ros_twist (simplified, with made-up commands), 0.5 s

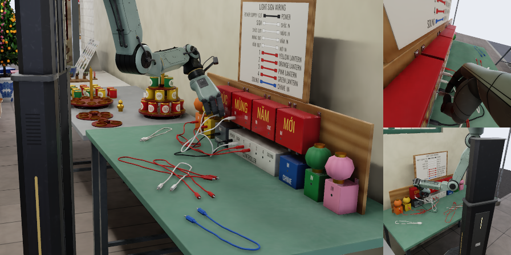R 446 329 129, 34 16 -93, 23 -97 -9, 0, tips 22 44 129, 25 67 131, 8 54 75, -13 51 68. Base. Camera 313 -1598 546, 1 97 -23, 100 -1 2

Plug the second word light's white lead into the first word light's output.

twist: {linear: {x: 0.017, y: 0.006, z: 0.004}, angular: {x: 0.00, y: 0.00, z: 0.00}}
gripper: {position: 0.000}
thumb: {thumb_x: 0.000, thumb_y: 0.000, thumb_z: 0.000}
index: {index_x: 0.000, index_y: 0.000, index_z: 0.000}
middle: {middle_x: 0.000, middle_y: 0.000, middle_z: 0.000}
ring: {ring_x: 0.000, ring_y: 0.000, ring_z: 0.000}
cmd_vel: {linear: {x: 0.000, y: 0.000}, angular: {z: 0.000}}
